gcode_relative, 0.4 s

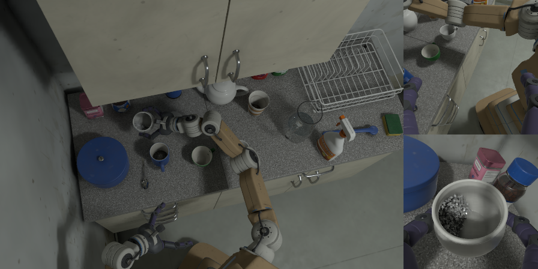R 659 -437 137, 84 22 -49, 40 -87 29, 80, tips 0 -50 146, 0 47 147. L 315 -142 330, -30 -70 -64, -93 38 2, 126, tips 0 75 146, 0 -74 147. Camera 216 -25 1554, 14 -32 -94, -85 -52 5

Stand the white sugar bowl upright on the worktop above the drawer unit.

T1 G91 G1 X29.7 Y-3.3 Z-62.2 A11.1 B4.1 C-8.6 S65.2
